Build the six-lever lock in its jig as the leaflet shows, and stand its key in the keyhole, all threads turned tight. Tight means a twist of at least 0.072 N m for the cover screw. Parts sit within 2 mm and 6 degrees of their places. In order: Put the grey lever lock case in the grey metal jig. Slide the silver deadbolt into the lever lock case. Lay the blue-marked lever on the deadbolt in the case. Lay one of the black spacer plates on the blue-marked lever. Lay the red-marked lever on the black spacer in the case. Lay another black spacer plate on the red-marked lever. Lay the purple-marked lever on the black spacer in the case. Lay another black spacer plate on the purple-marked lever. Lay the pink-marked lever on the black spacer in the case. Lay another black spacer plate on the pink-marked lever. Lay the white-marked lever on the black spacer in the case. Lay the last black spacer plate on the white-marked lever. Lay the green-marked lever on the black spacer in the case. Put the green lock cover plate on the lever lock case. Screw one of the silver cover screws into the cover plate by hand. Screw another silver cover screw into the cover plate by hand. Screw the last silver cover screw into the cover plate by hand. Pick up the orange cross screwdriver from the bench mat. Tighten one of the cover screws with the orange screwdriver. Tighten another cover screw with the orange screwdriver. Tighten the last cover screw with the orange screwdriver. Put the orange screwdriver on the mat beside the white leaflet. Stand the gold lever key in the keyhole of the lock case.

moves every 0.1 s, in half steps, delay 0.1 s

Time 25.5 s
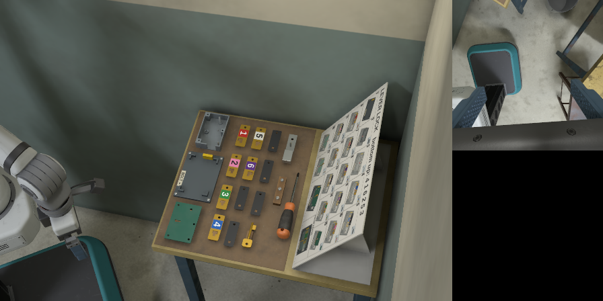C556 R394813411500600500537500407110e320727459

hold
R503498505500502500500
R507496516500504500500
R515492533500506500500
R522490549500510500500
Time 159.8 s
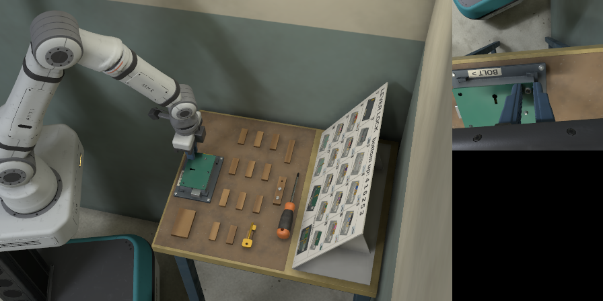C556 R447876501500600500514500599014e393743486

hold
hold
R500500500500500500493
hold
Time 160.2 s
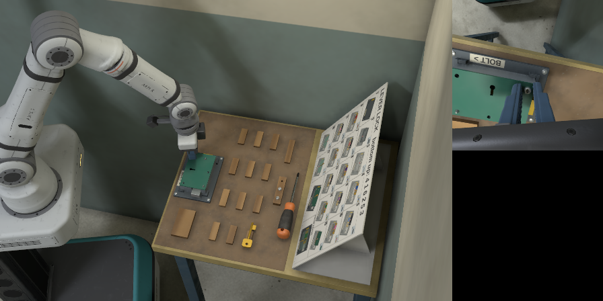C556 R447876501500600500495500600014e393743486

hold
hold
R500498500500526500500
R500498500500570500497
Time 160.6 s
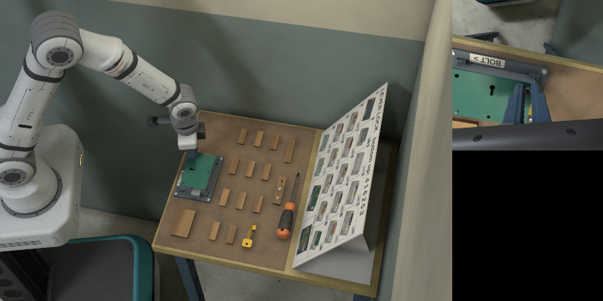C556 R447876501500600500498500600008e393743486

R500498500500600500500
R500500500500610500500
R500500500500612500500
R500498500500612500500
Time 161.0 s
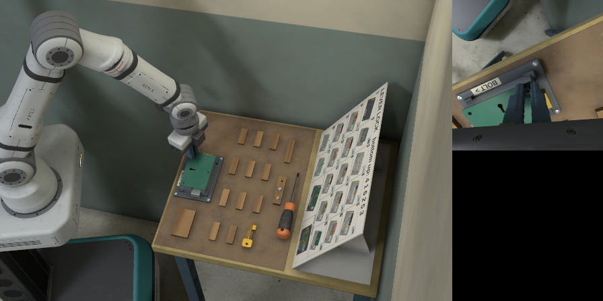C556 R447876501500600500565500576008e393743486

R500498500500612500500
R500500500499612502500
R498500499499610502500
R498498499498610499500
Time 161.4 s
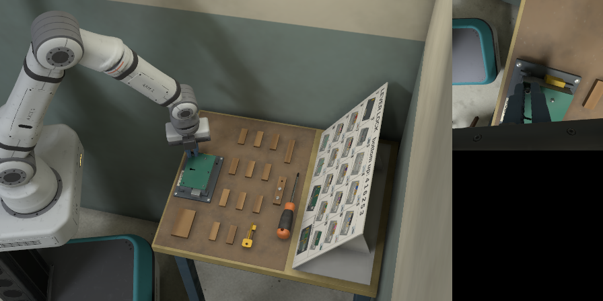C556 R447876501500600500600500502008e394743486

R498498499498612499500
R498500499500612500500
R498500499500612500500
R498500499499612502500
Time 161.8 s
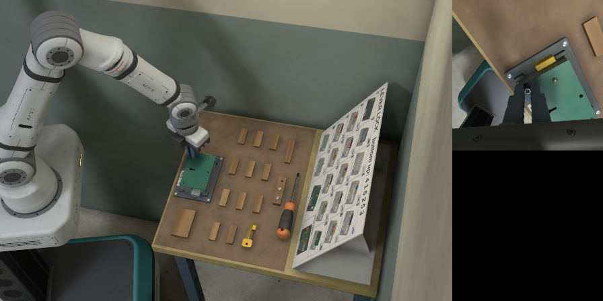C556 R447876501501600500569500427008e393743486

R498500499499612502500
R498500499500612500500
R498500499500610500500
R498500499500610500500
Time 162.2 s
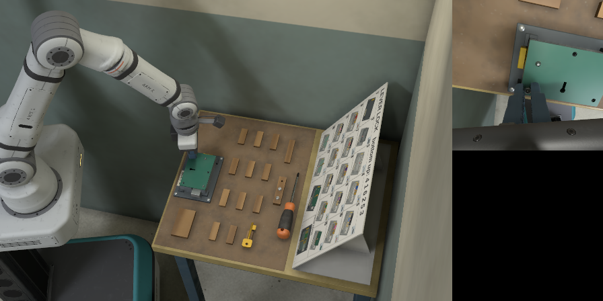C556 R447876501500600500492500400008e394743486

R498500499500612500500
R498500499500612500500
R500500500500612500500
R500500500499612502500
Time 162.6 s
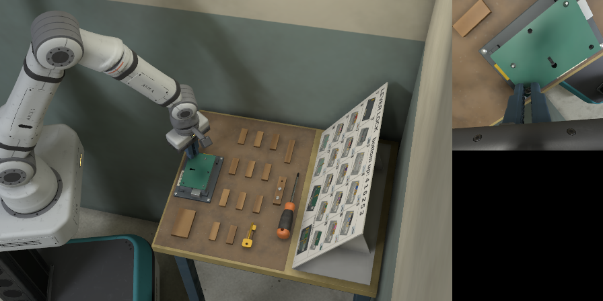C556 R447876501500600500421500439008e394743486

R500500500499612502500
R500500500500610500500
R500500500498610499500
R500500500498612499500
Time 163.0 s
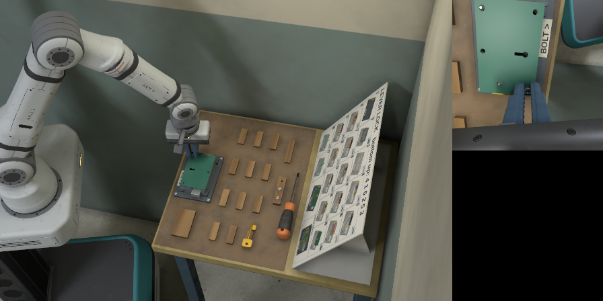C556 R447876501500600500402500518008e394743486

R500500500500612500500
R500500500500612500500
R500500500498586499500
R500498500498542499500
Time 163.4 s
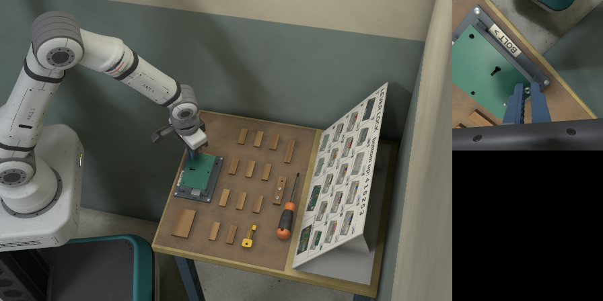C556 R447876501500600500446500584008e394743486

hold
hold
hold
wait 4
R500496500500500500506
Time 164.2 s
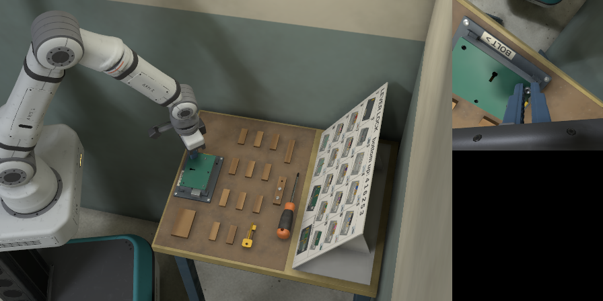C556 R447876501500600500455500589008e394743486

hold
hold
hold
R501496498500500500506
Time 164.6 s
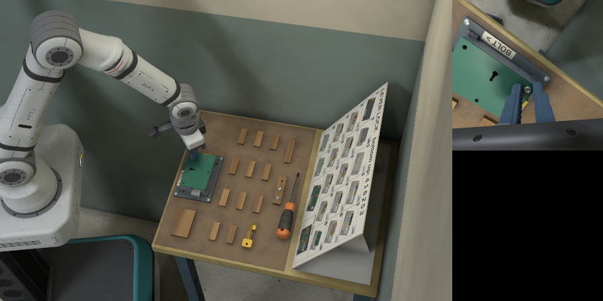C556 R447876501500600500455500589014e393743486

R503488497
R513482493500484500500
R533480485500454500500
R550486476502424501500
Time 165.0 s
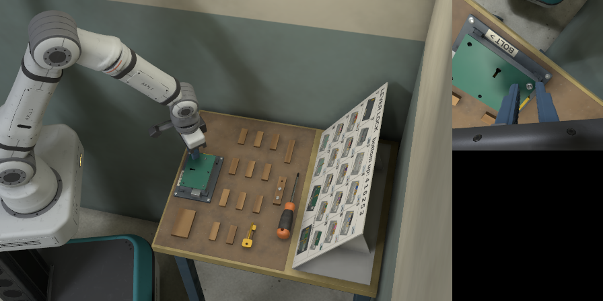C556 R448873500500600500450500587020e393742485

R558496472502400501500
R562502470500390500500
R562502470500386500500
R562502470500384500500
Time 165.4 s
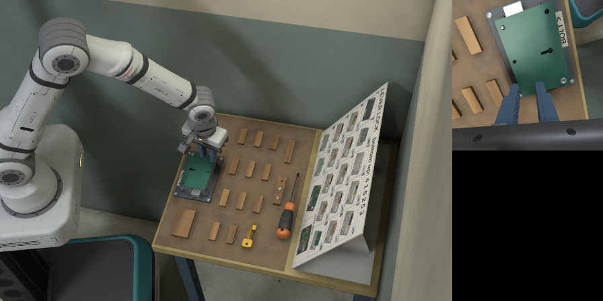C556 R460872494500600500407500536020e398745482

R561504472501384498500
R561504472501386498500
R561502469500386500500
R561502469500384500500
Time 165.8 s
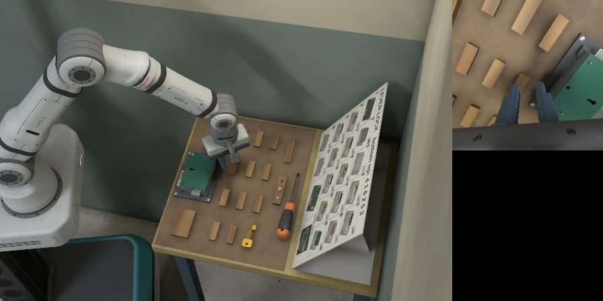C556 R474872488500600500412500453020e406751479

R561504472500384500500
R561504472500384500500
R562502470500384500500
R562502470501386498500
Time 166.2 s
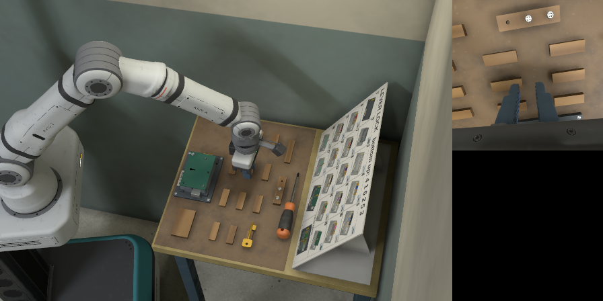C556 R487873482500600500479500402020e414758477

R561504472501386498500
R554502474500384500500
R543502478500384500500
R530500485501396498500
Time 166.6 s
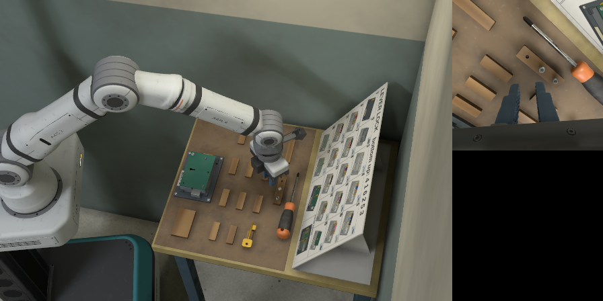C556 R500874476500600500561500421020e421767473

R518500491501414498500
R509500495498442499500
R504500498498474499500
R502498501500494500500
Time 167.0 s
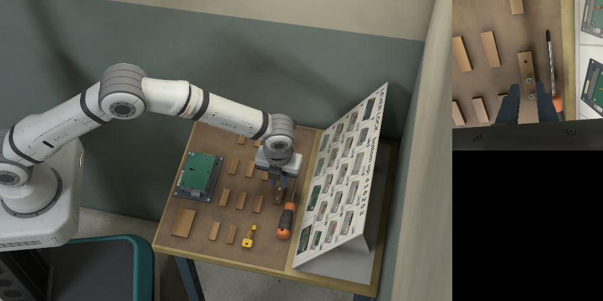C556 R505874474500600500596500472020e424770472

hold
hold
R498510499
R498518499
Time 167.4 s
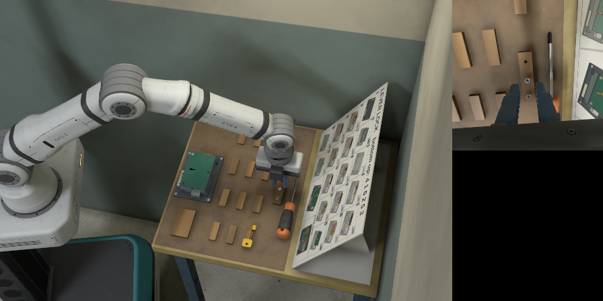C556 R505874474500600500597500475020e424771472

R500526500
R500530503
R499524502
R500514500
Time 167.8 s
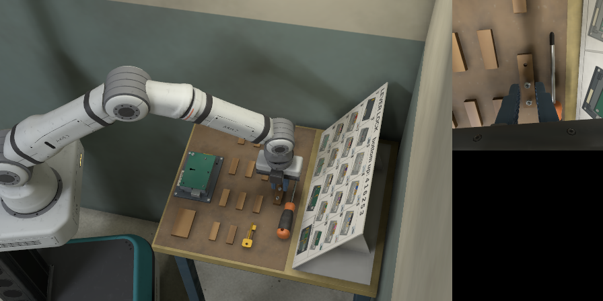C556 R505879474500600500597500475020e426773473

R500506500
R500504500
hold
R500500500500500500480
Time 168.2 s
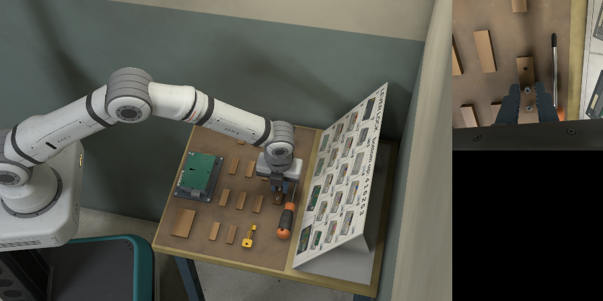C556 R505881474500600500597500475020e426774473

hold
hold
hold
hold
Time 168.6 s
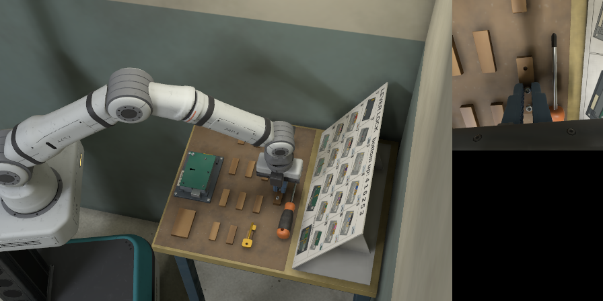C556 R505881474500600500597500475009e426774473

hold
R500498500
R500492500
R500482500
R498462499
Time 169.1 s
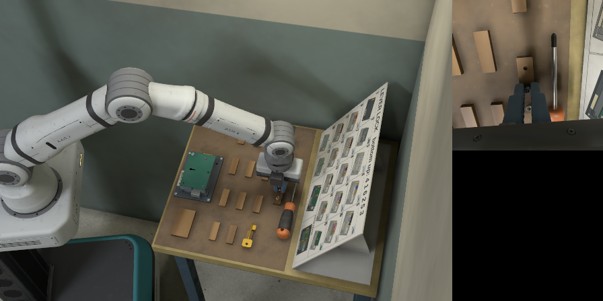C556 R505881474500600500597500475008e426774473

R492446501
R461450504
R425466507
R403482506
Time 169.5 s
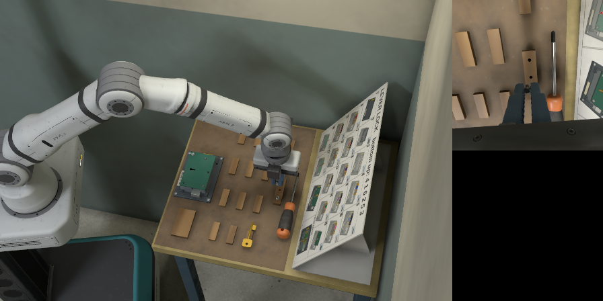C556 R502872474500600500597500475008e421767473

R394494507
R393502509
R394502510
R393502509
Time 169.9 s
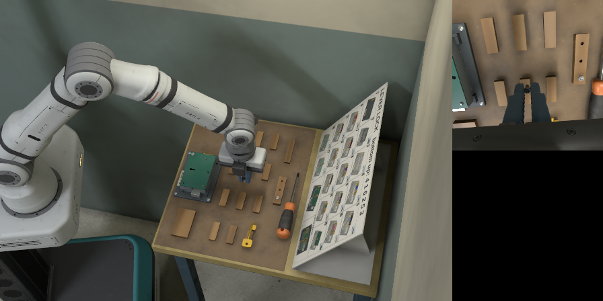C556 R480870476500600500597500475008e408752473

R393502509
R394500507
R398500508
R415502506
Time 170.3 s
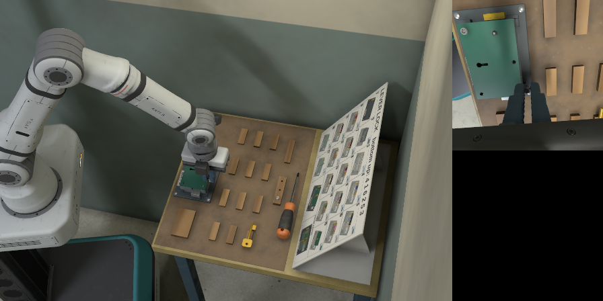C556 R457870477500600500597500475008e395742474

R439502505
R462500503
R478500502
R490500500
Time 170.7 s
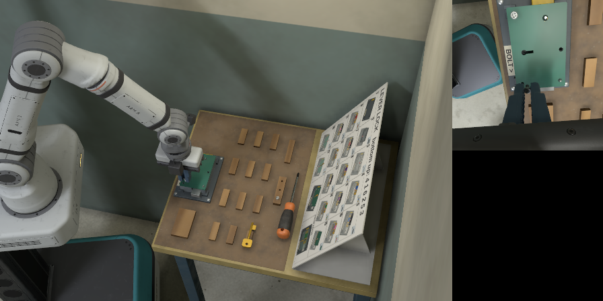C556 R442871478500600500597500475008e387738474

hold
hold
hold
R500502500
R500508500
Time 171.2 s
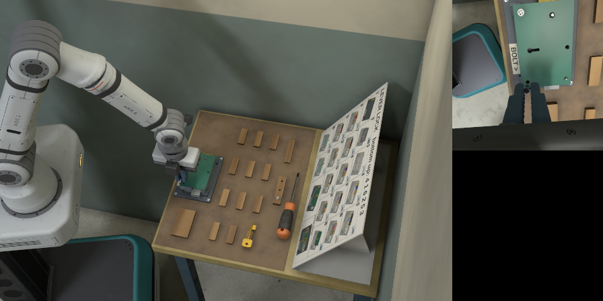C556 R441871478500600500597500475008e386738474

R500514500
R500516500
R500512500
R500508500
